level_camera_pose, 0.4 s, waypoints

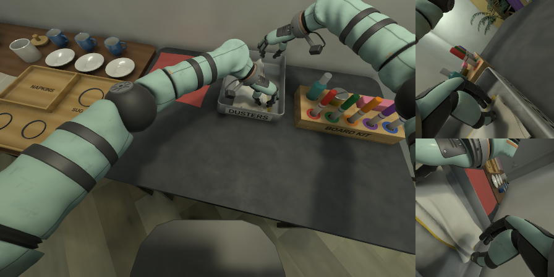R 213 375 533, 8 95 31, -97 0 23, 26, tips 13 20 105, 18 58 105, 4 58 105. L 190 444 375, 20 98 8, -96 17 22, 15, tips 13 -26 104, 18 -53 105, 4 -53 105. Base. Head 0 49. Camera 467, 0 88 48, 100 0 0
R553594383508595531403500523026t500500500i500500500m500500500 L547611344520598508404517522015t500500500i500500500m500500500 B500500500 E500500

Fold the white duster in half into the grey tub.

R553593383508594532403500523026 L547610344520598508404517522016t500500501i500499500m499501499 E505502
